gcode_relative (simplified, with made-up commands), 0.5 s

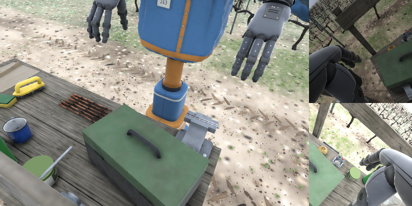R 471 -46 484, 0 0 -100, 100 0 0, 96, tips 17 -13 122, 29 106 124, 6 107 125, -18 107 121. L 444 341 491, 0 0 -100, -100 0 0, 96, tips 17 13 122, 29 -106 123, 6 -107 125, -18 -107 121. Camera 943 337 713, -69 -32 -65, -48 88 7

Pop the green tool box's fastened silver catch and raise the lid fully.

T1 G91 G1 X0.0 Y0.0 Z0.0 A0.0 B0.0 C0.0 S67.1
T1 M100 (thumb) 61.2 72.3 -20.8
T1 M100 (index) 3.7 31.1 -21.3
T1 M100 (middle) 0.0 30.4 -10.2
T1 M100 (ring) -2.0 20.5 -10.1
T2 G91 G1 X0.0 Y-0.3 Z0.5
